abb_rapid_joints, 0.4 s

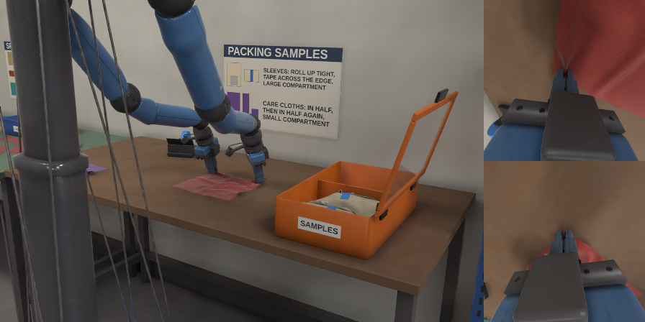R joints -12 31 46 -5 -58 58, 659 -107 23, 32 -1 -95, -66 -72 -22, 8. L joints -13 30 48 -5 -58 -76, 655 104 21, 34 0 -94, -94 0 -34, 7. Torso joints 792. Base. Camera -800 -984 560, 81 53 -27, 55 -84 0
T_ROB_R: MoveAbsJ [-12.3,31.0,45.6,-5.3,-58.5,58.3], vmax, fine, tool0;
T_ROB_R: g_MoveTo 7.6;
T_ROB_L: MoveAbsJ [-12.5,29.5,47.5,-4.7,-57.9,-75.8], vmax, fine, tool0;
T_ROB_L: g_MoveTo 6.9;
Set_torso [792.0];
Set_base [0.0,0.0,0.0];

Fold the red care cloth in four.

T_ROB_R: MoveAbsJ [-12.2,30.7,46.9,-5.2,-59.5,58.0], vmax, fine, tool0;
T_ROB_R: g_MoveTo 21.6;
T_ROB_L: MoveAbsJ [-12.4,29.5,48.5,-4.6,-58.8,-76.0], vmax, fine, tool0;
T_ROB_L: g_MoveTo 21.9;
Set_base [0.0,0.1,0.0];
